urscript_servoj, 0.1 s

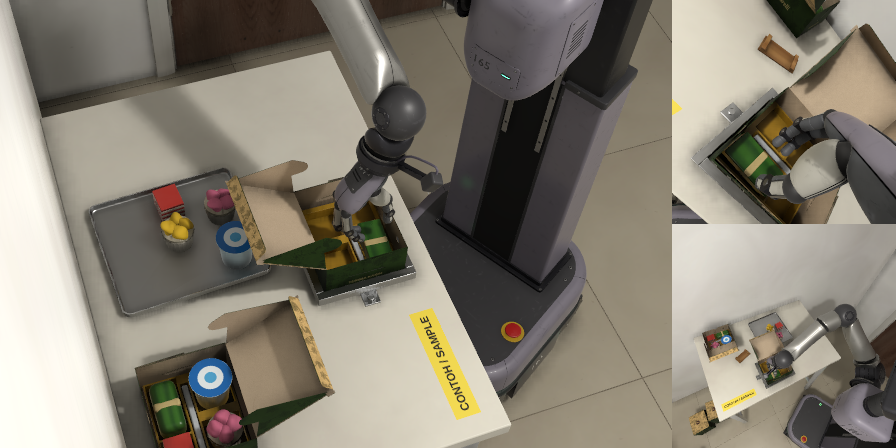R joints 130 20 58 108 104 67 -71, 448 24 77, -25 23 -94, 83 -45 -33, 32, tips 12 17 105, 20 62 105, 5 62 105, -8 34 55. Torso joints 689. Base. Camera 1173 498 1311, -46 -34 -82, -64 77 4
servoj([2.2735, 0.3494, 1.0062, 1.8842, 1.8109, 1.1638, -1.2457])
rq_move(152)
set_thumb([0.012, 0.017, 0.105])
set_index([0.020, 0.062, 0.105])
set_middle([0.005, 0.062, 0.105])
set_ring([-0.008, 0.034, 0.055])
set_torso([0.689])
set_base([0.000, 0.000, 0.0000])

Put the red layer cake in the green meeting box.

servoj([2.3025, 0.3626, 1.0344, 1.8631, 1.8540, 1.2077, -1.2872])
rq_move(153)
set_index([0.020, 0.062, 0.106])
set_base([0.000, 0.000, -0.0001])
